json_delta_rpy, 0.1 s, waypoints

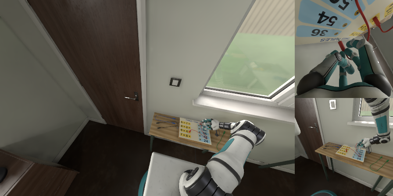R 630 -215 98, 27 75 -60, 15 58 80, 15, tips 0 28 100, 23 -8 147, 8 4 144, -8 4 144, -24 -8 147. Base. Camera 19 205 1017, 65 17 -74, 25 -97 0

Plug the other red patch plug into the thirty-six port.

{"arm": {"position": {"x": 0.6, "y": 1.2, "z": -9.0}, "rotation": {"roll": 1.7, "pitch": -0.2, "yaw": 0.0}, "grip": 0.00, "thumb": {"thumb_x": 0.0, "thumb_y": -0.2, "thumb_z": -0.2}, "index": {"index_x": 0.5, "index_y": -0.4, "index_z": 0.0}, "middle": {"middle_x": -8.6, "middle_y": -0.5, "middle_z": -3.2}, "ring": {"ring_x": 8.4, "ring_y": -0.8, "ring_z": -3.2}, "little": {"little_x": 0.3, "little_y": 0.1, "little_z": -0.1}}, "base": {"forward": -0.1, "left": 0.0, "turn_left": 0.0}}
